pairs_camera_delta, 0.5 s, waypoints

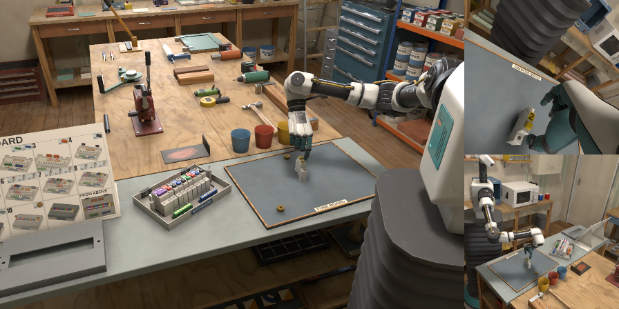R 243 -12 1328, 1 85 53, 13 53 -84, 37, tips 15 11 124, 15 82 125, 7 44 74, -10 40 66, -22 39 60. Base. Camera 812, -1 -85 -53

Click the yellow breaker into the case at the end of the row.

position x=+1 y=+35 z=+22 rotation rx=+0.0 ry=+0.1 rz=+0.0 thumb thumb_x=+0 thumb_y=+0 thumb_z=+0 index index_x=+0 index_y=+0 index_z=+0 middle middle_x=+0 middle_y=+0 middle_z=-1 ring ring_x=+0 ring_y=+0 ring_z=-1 little little_x=+0 little_y=+0 little_z=+0 | base forward=+0 left=+0 turn_left=+0.0
